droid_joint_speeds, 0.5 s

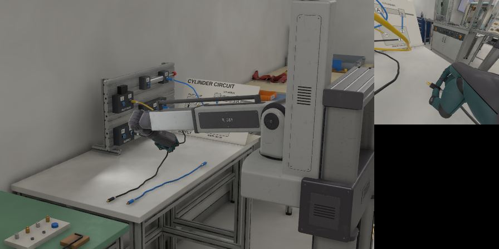R joints 11 79 206 -44 -97 153, 654 -284 51, 19 -44 -88, -89 -45 4, 0, tips 18 37 104, 19 57 104, 7 33 70, -8 29 64, -17 31 56. Torso joints 697. Base. Camera -474 1720 809, 44 -86 -27, -89 -46 0

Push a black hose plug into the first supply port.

[-0.04, 0.01, -0.049, -0.22, 0.45, -0.44, 1.00, 0.002, 0.010, -0.006, 0.004, -0.009, -0.007, 0.000, 0.000, 0.000, 0.000, 0.000, 0.000, 0.000, 0.000, 0.000, 0.000, 0.000, 0.000, 0.000]
